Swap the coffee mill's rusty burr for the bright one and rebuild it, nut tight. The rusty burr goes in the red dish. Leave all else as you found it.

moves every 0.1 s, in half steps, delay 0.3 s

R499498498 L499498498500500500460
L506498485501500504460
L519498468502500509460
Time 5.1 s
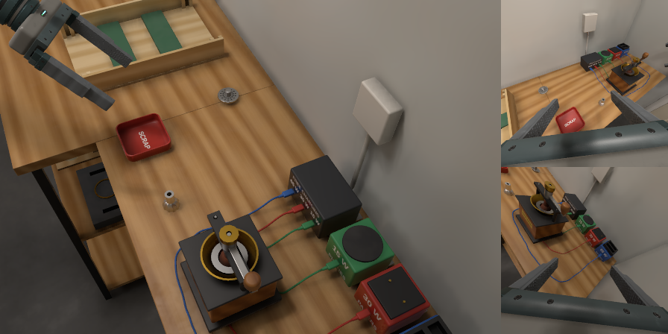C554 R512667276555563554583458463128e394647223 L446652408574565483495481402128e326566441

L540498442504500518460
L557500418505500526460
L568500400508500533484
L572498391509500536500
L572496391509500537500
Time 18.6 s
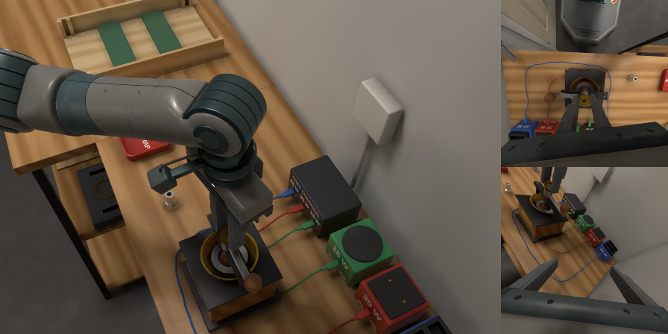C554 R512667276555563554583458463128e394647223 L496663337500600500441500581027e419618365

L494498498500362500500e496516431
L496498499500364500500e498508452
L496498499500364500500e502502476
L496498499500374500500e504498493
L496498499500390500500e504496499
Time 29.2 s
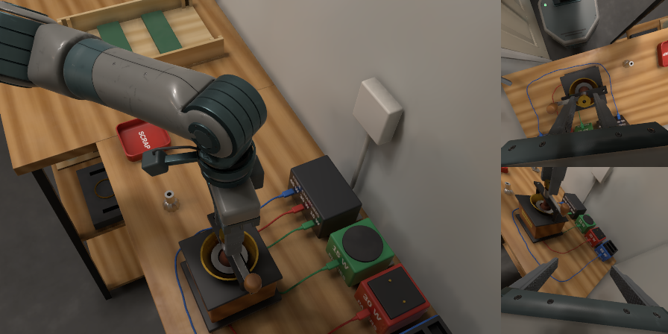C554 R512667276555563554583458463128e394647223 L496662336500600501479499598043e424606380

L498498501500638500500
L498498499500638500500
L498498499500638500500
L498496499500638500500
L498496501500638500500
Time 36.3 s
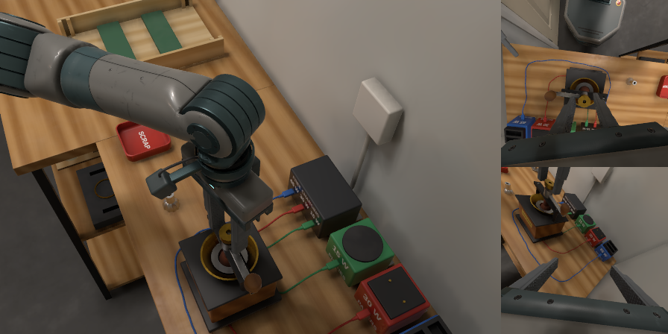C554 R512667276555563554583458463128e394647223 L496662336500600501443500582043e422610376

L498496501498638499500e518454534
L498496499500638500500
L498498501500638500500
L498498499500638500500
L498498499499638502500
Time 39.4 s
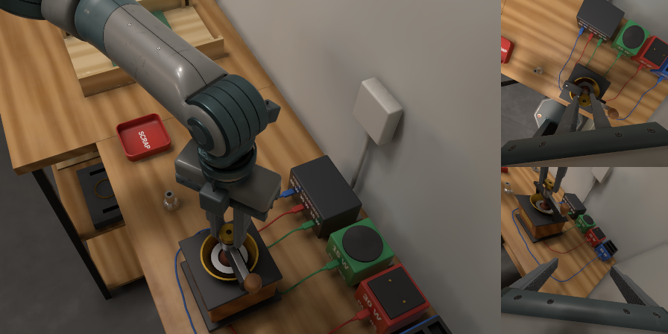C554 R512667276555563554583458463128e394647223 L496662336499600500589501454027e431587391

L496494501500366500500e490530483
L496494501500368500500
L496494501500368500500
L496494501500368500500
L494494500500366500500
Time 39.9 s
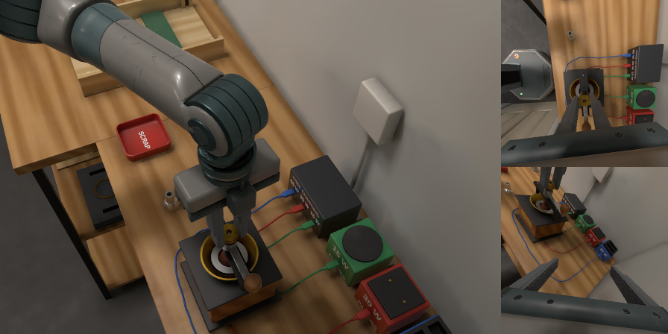C554 R512667276555563554583458463128e394647223 L496662336500600500581500558027e428595388

L494494500500366500500
L494494500500366500500
L494494500500368500500
L494494498500368500500e489532464
L494492498500368500500
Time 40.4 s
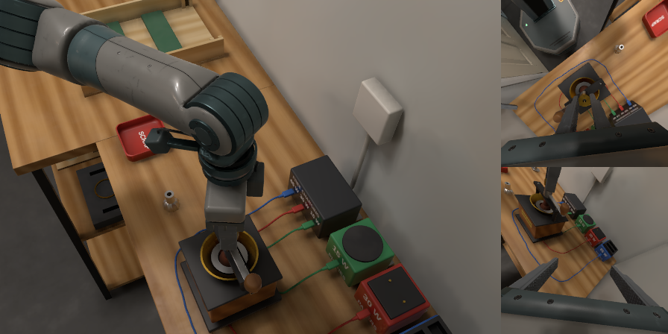C554 R512667276555563554583458463128e394647223 L496662336500600500495500600027e425603383

L494492498500366500500
L494492498500366500500
L496496499500368500500
L496498499502368501500
L496498499500368500500e493530442
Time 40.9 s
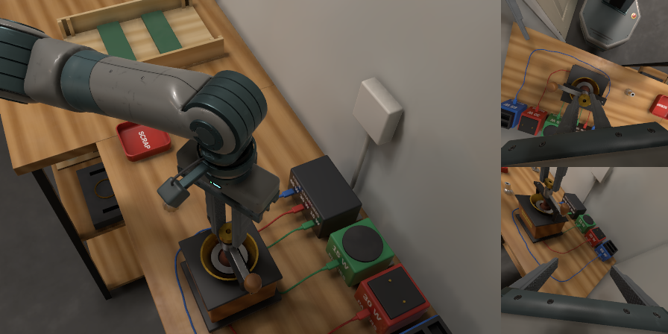C554 R512667276555563554583458463128e394647223 L496661337500600500413500549027e422611375

L496498499500368500500
L496498499500378500500
L496498499500394500500
L498498499502424501500
L498498499502458501500e501502482
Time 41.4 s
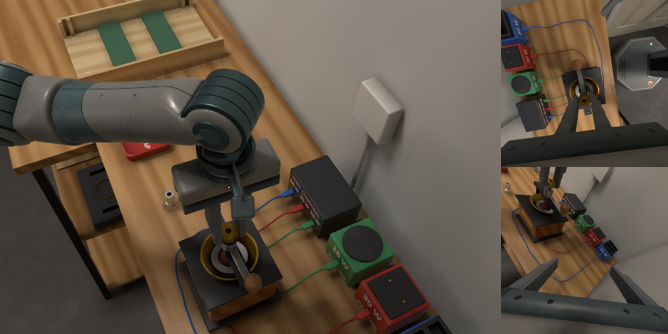C554 R512667276555563554583458463128e394647223 L496661337500600500411500454027e419619363

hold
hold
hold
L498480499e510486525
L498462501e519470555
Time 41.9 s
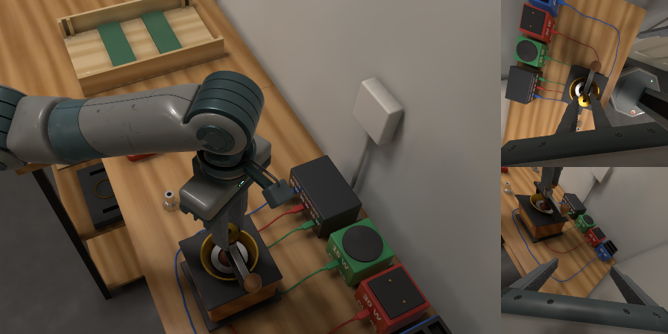C554 R512667276555563554583458463128e394647223 L496661336500600500439500421027e418621355

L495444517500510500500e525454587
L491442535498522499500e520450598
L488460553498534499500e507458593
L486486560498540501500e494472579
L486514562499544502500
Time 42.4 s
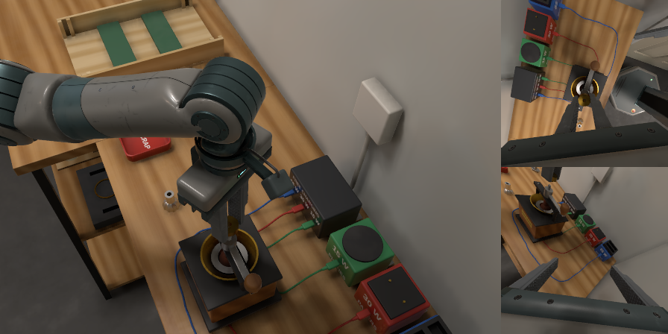C554 R512667276555563554583458463128e394647223 L496655338500600501437501422028e420618362

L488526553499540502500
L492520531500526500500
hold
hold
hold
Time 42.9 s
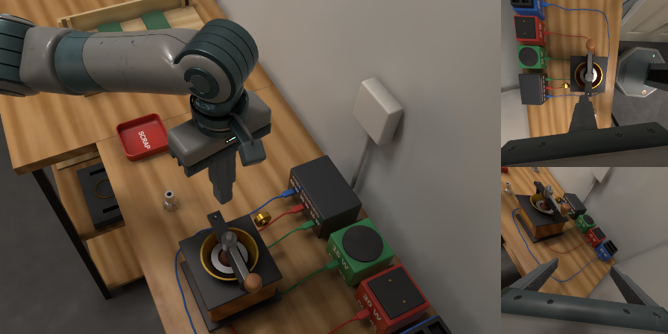C554 R512667276555563554583458463128e394647223 L493655350500600500417500444000e418612379

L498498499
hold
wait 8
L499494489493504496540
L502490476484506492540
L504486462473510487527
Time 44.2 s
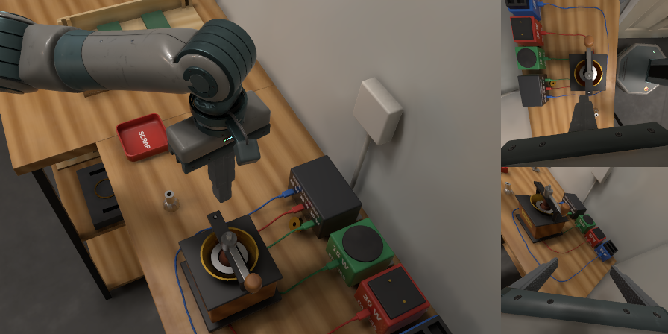C554 R512667276555563554583458463128e394647223 L493655350500600500416500446000e418612381

L506484452465512483500
L507482448462514480500
L507484448464514480500
L507496456470512482500
L505510466477510486500
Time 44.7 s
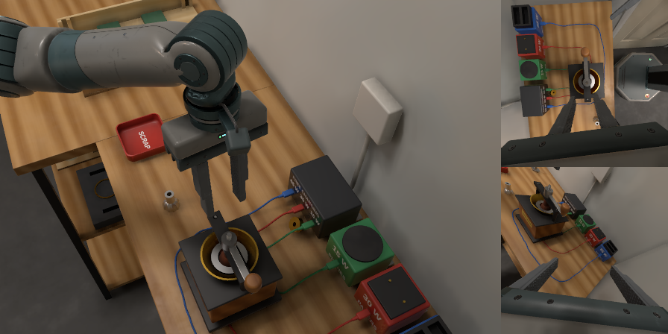C554 R512667276555563554583458463128e394647223 L494654345506599487413499451042e414615381

L503514480486506490500
hold
hold
hold
hold
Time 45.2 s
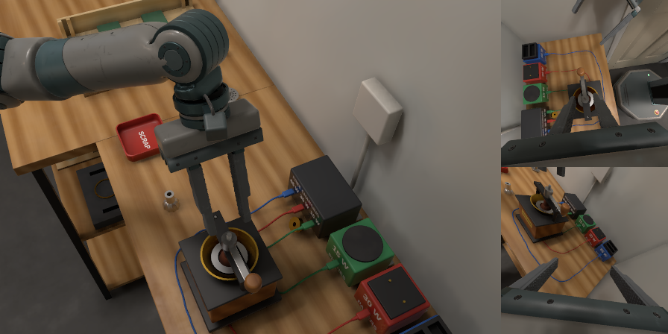C554 R512667276555563554583458463128e394647223 L496654336516593466409500459042e408620380

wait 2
L498518499
L498540499
L496558499
L498560499
L498548499
L498534499e494504500
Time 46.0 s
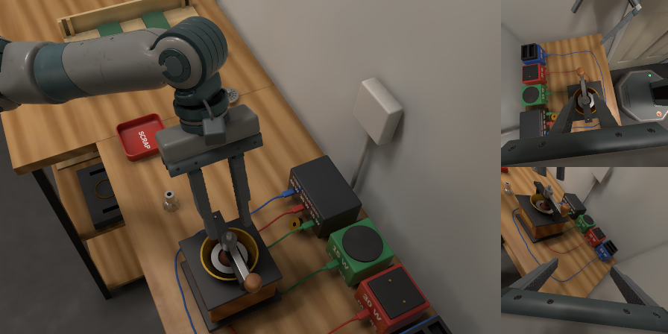C554 R512667276555563554583458463128e394647223 L496657336516592465409500459042e407621380

L498518499
hold
hold
hold
L498498499500500500460
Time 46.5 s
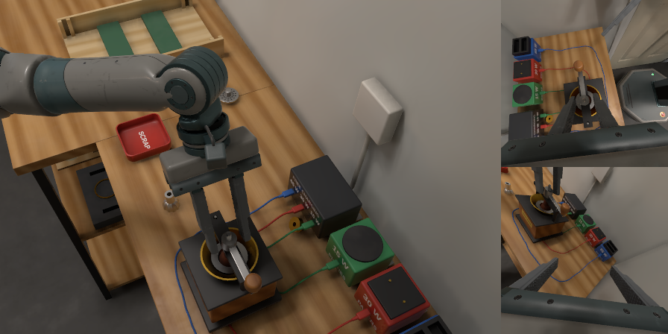C554 R512667276555563554583458463128e394647223 L496667336516592465409500459042e404624379

L498498499500500500460
L498498499500500500463
hold
hold
hold
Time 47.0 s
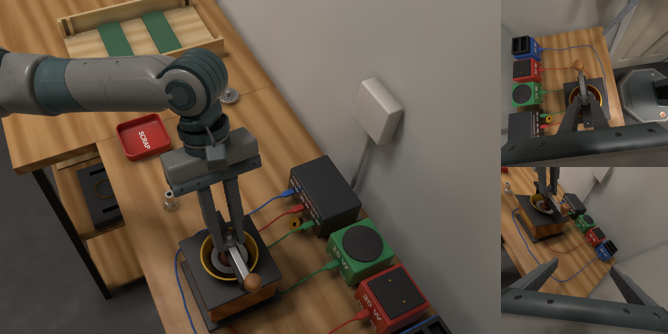C554 R512667276555563554583458463128e394647223 L496667336516592465409500459023e404623379

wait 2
L496496499494500498500
L498490499491500496500
L498472499491500496500
L498452499
L498436499
L497430503
L498432524499496502500
L499438551501490502500
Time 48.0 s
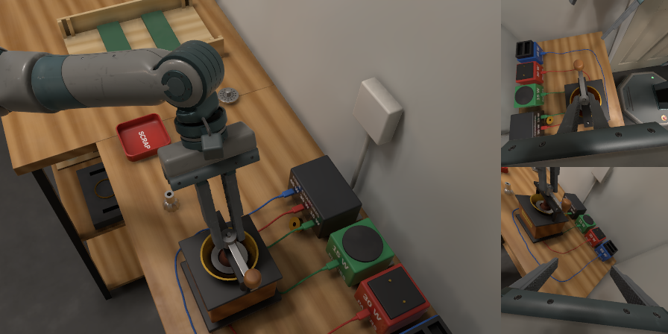C554 R512667276555563554583458463128e394647223 L496664336518590461409500459023e403624380

L500464587501484502500
L497498613503480503500
L496534623503478505500
L497556621505476503500e468496541
L499572614505476503500e469498533
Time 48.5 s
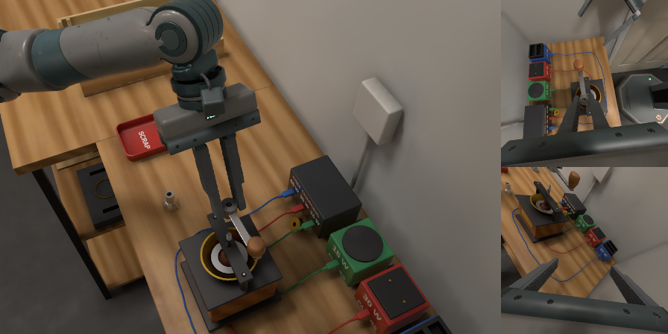C554 R512667276555563554583458463128e394647223 L496651343519591462411500454023e406620385

L498580609505476503500
L497582605505476503500
L498584603506476502500
L498584603506476502500
L497586605504476501500
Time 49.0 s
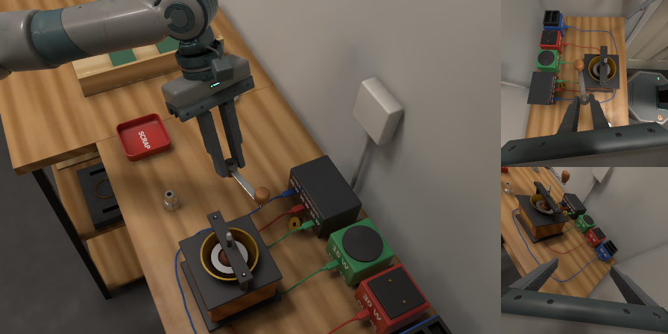C554 R512667276555563554583458463128e394647223 L496663369522592468420498440023e399619393

L499584605504478501500
L500584603504478499500
L501584591504480499500
L498584576504482499500
L499578549504488499500
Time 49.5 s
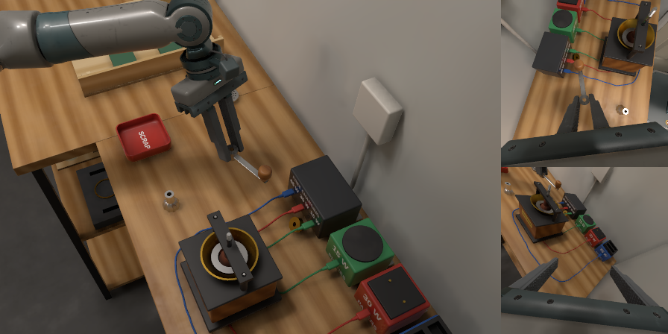C554 R512667276555563554583458463128e394647223 L496682392524594475432498427023e395619395

L499566527502492499500
L499546510
L499528502
L499514498
L499504498
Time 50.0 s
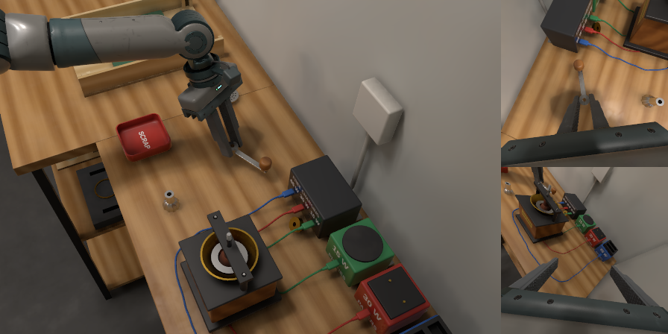C554 R512667276555563554583458463128e394647223 L496700407527594480441499419023e399618394

hold
hold
L497500497500500500519
hold
hold
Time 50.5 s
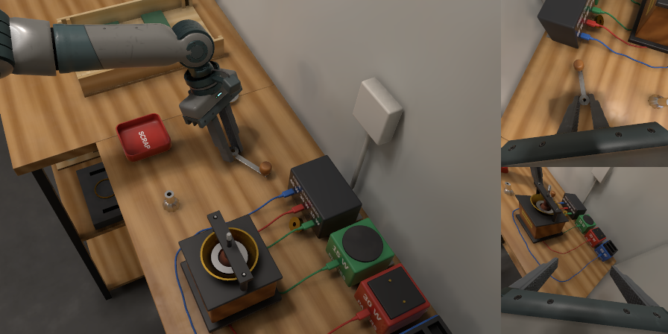C554 R512667276555563554583458463128e394647223 L496704408528594480442500419023e400618393

hold
L498488499
L498470499
L499448489500502500500e487496517
L499424471500506500500e482498520
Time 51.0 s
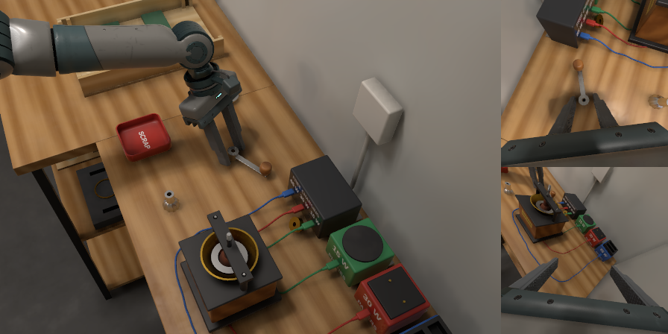C554 R512667276555563554583458463128e394647223 L496704408528594480442500419042e400618393

L499416442500512500500
L499416411500518500500
L499424388498522499500
L499428378498524501500
L499428378498524501500
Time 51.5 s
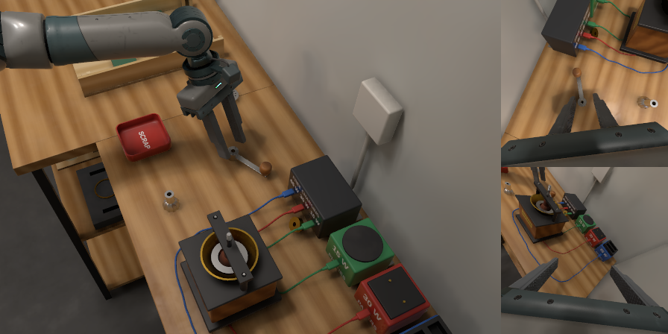C554 R512667276555563554583458463128e394647223 L496693404527594480439500420042e396618396

L499428378496526499500
L499430378496526499500e522502481
L497430377496526499500e526498478
L499428380496524499500e533496476
L499428380496524499500
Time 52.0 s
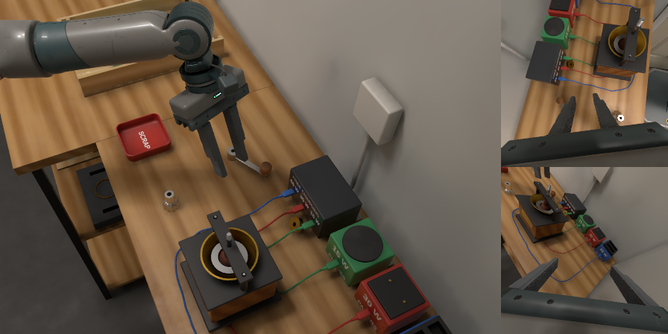C554 R512667276555563554583458463128e394647223 L497677379523594475427500432042e396621392

L499428378496524499500
L497428377497524497500
L498442390497522497500
L498470413497518497500
L499492442496512499500
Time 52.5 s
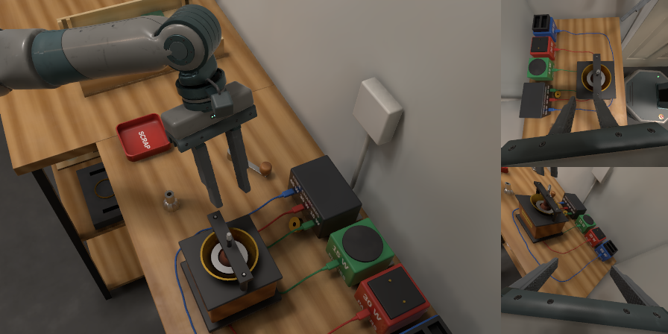C554 R512667276555563554583458463128e394647223 L496662353519593469416500446042e402621386

hold
L497500489
hold
hold
hold
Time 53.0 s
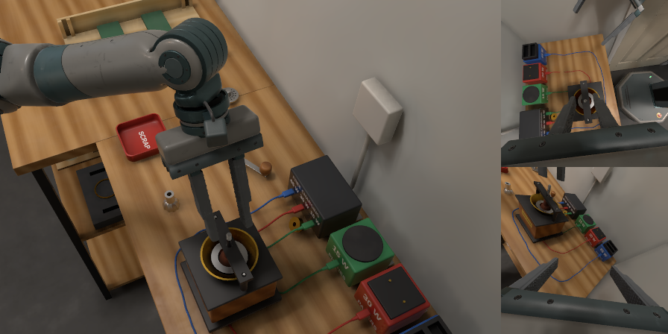C554 R512667276555563554583458463128e394647223 L497656335517592465410500457042e407621379

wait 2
L499522502
L499544502
L498562501
L498562499
L498552499e490506497
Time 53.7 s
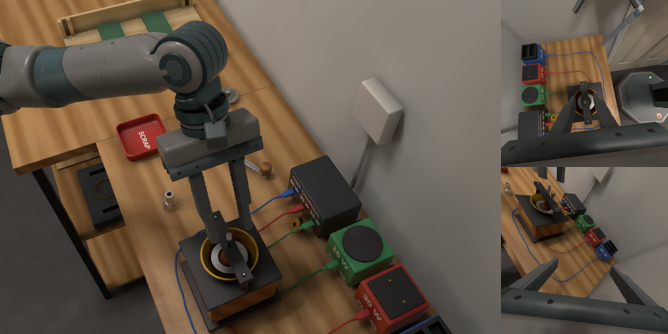C554 R512667276555563554583458463128e394647223 L497658335517592464410500457042e407622379

L498538499e496502499
L498518501
hold
L498500499
L498498499
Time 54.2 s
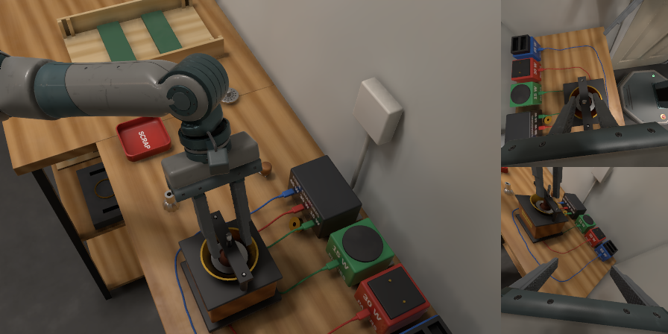C554 R512667276555563554583458463128e394647223 L497669335516592464410500457042e404624378

L498498499502502501460
L498498499502502501460
L498498499500500500463
L498498499
hold
hold
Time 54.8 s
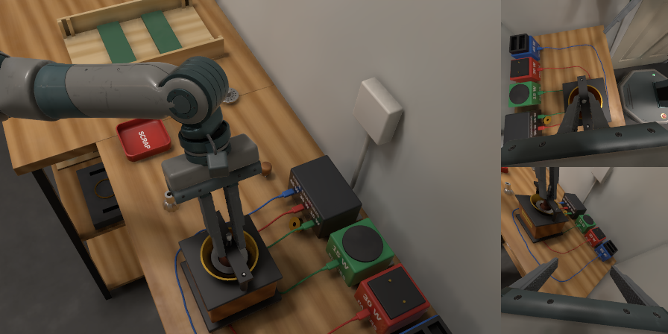C554 R512667276555563554583458463128e394647223 L496670335516592465409500458021e404624378

L498482499
L498464499
L498448499
L498442499
L498442499
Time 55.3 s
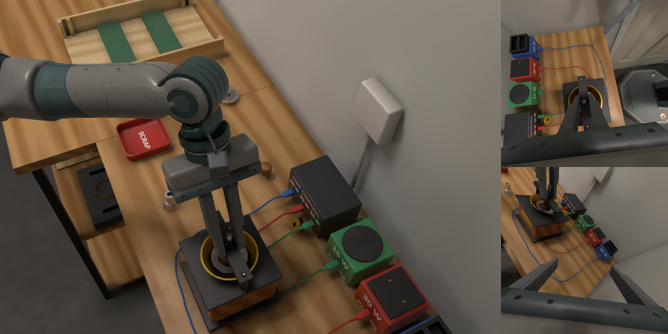C554 R512667276555563554583458463128e394647223 L496670335516592465409500458022e404624378

L497442503
L492440523
L486440546
L477460579
L471488600
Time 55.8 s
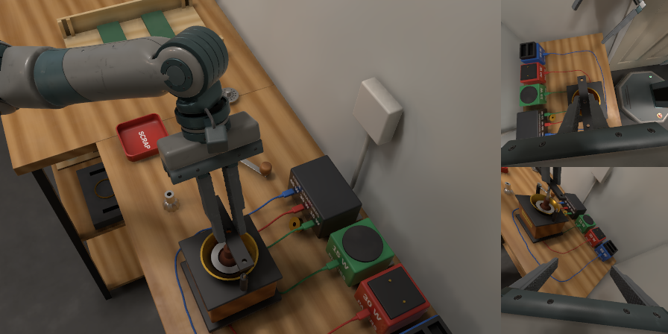C554 R512667276555563554583458463128e394647223 L496657335516592465410500457022e407622379

L468522614
L468542614e451496560
L469558608e449498553
L473566602
L474572599
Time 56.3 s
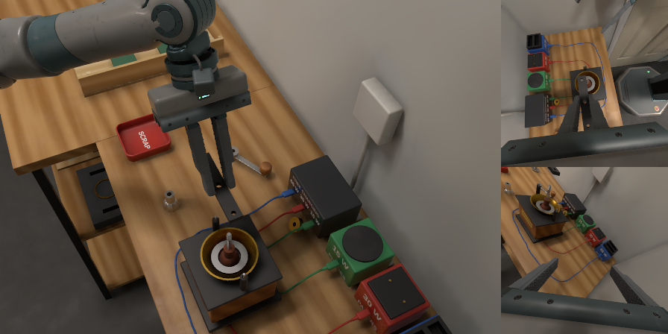C554 R512667276555563554583458463128e394647223 L492654354516592464409500458022e402619389

L473576596
L473576596
L473576596
L474576597502500499500
L474574597
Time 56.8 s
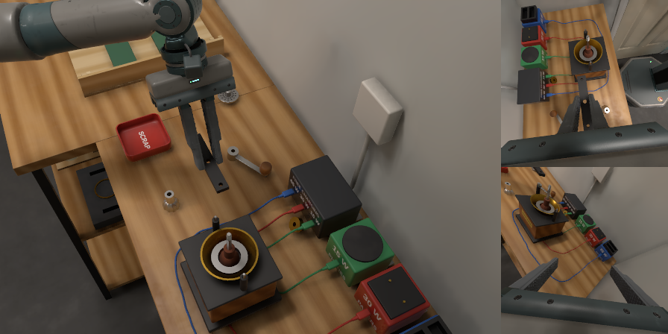C554 R512667276555563554583458463128e394647223 L486669376516592464409499458022e392619398

L474574597
L474574592
L477578581
L480578567
L487570542
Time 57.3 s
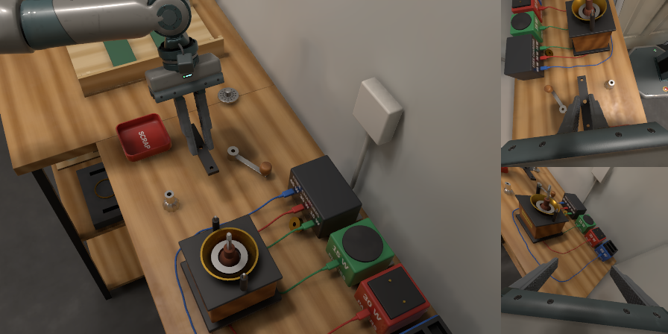C554 R512667276555563554583458463128e394647223 L481686398516592464409500458022e387618403

L492558521
L497542505
L498528501
hold
hold
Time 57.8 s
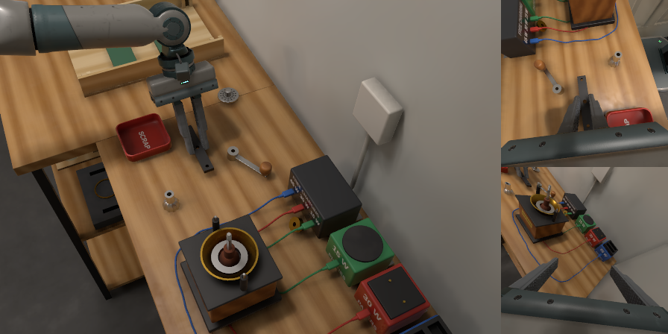C554 R512667276555563554583458463128e394647223 L478702409517592464409500458022e390617402

L499500498
hold
hold
L499500498500500500520
hold
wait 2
